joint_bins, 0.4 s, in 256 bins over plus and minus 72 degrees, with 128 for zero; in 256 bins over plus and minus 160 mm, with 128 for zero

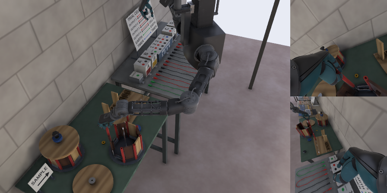R joints 75 100 -27 130 129 -102 48, 252 -320 496, -38 28 -88, 92 6 -38, 13, tips 15 27 125, 15 66 126, 6 43 74, -10 40 66. L joints 75 51 -73 68 86 -52 -9, 710 358 227, 5 -5 -100, -93 37 -6, 5, tips 16 -40 122, 22 -59 125, 3 -61 123, -10 -40 66. Torso joints 385. Base. Camera 669 1364 1434, -14 -69 -71, -97 25 -6

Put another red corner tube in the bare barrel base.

128 128 128 128 128 128 128 34 128 128 128 128 128 128 128 128 128 128 128 128 127 128 128 128 128 129 128 0 128 128 128 128 128 128 128 128 128 128 128 128 128 128 128 128
